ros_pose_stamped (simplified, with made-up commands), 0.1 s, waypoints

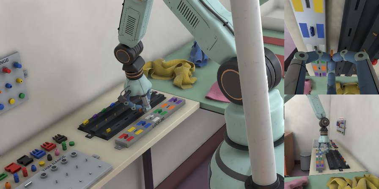R 377 -281 40, -5 -20 -98, 71 -69 11, 3, tips 0 -10 132, 9 5 132, -7 4 132. Base. Camera -176 1067 855, 34 -82 -46, -94 -34 -7
pose: {position: {x: 0.3774, y: -0.2806, z: 0.0402}, orientation: {x: 0.917, y: 0.384, z: -0.062, w: 0.085}}
gripper: {position: 0.0027}
thumb: {thumb_x: 0.0000, thumb_y: -0.0104, thumb_z: 0.1321}
index: {index_x: 0.0086, index_y: 0.0054, index_z: 0.1324}
middle: {middle_x: -0.0065, middle_y: 0.0035, middle_z: 0.1318}
base: {forward: 0.0000, left: 0.0000, turn_left: 0.000}

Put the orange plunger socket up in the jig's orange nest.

pose: {position: {x: 0.3598, y: -0.3021, z: 0.0401}, orientation: {x: 0.919, y: 0.379, z: -0.063, w: 0.085}}
gripper: {position: 0.0016}
thumb: {thumb_x: 0.0000, thumb_y: -0.0100, thumb_z: 0.1318}
index: {index_x: 0.0079, index_y: 0.0047, index_z: 0.1322}
middle: {middle_x: -0.0063, middle_y: 0.0037, middle_z: 0.1317}
base: {forward: -0.0005, left: -0.0002, turn_left: 0.000}
